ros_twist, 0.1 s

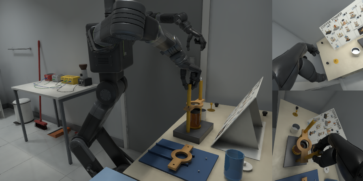R 403 -135 269, 1 -1 -100, 82 58 0, 9, tips 15 33 124, 24 56 125, 5 58 125, -10 44 56, -22 42 51. L 449 288 417, 0 0 -100, -95 30 0, 70, tips 15 -4 124, 24 -89 126, 6 -90 126, -10 -40 66, -22 -39 59. Base. Camera 370 -1037 503, -23 94 -27, 97 23 -5

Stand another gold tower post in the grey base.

right_twist: {linear: {x: -0.001, y: 0.001, z: -0.025}, angular: {x: 0.00, y: 0.00, z: 0.00}}
right_gripper: {position: 0.000}
right_thumb: {thumb_x: 0.000, thumb_y: 0.000, thumb_z: 0.000}
right_index: {index_x: 0.000, index_y: 0.000, index_z: 0.000}
right_middle: {middle_x: 0.000, middle_y: 0.000, middle_z: 0.000}
right_ring: {ring_x: 0.000, ring_y: 0.000, ring_z: 0.000}
right_little: {little_x: 0.000, little_y: 0.000, little_z: 0.000}
left_twist: {linear: {x: 0.000, y: 0.000, z: 0.000}, angular: {x: 0.00, y: 0.00, z: 0.00}}
left_gripper: {position: 0.071}
left_thumb: {thumb_x: 0.000, thumb_y: 0.000, thumb_z: 0.000}
left_index: {index_x: 0.000, index_y: 0.000, index_z: 0.000}
left_middle: {middle_x: 0.000, middle_y: 0.000, middle_z: 0.000}
left_ring: {ring_x: 0.000, ring_y: 0.000, ring_z: 0.000}
left_little: {little_x: 0.000, little_y: 0.000, little_z: 0.000}
cmd_vel: {linear: {x: 0.000, y: 0.000}, angular: {z: 0.00}}
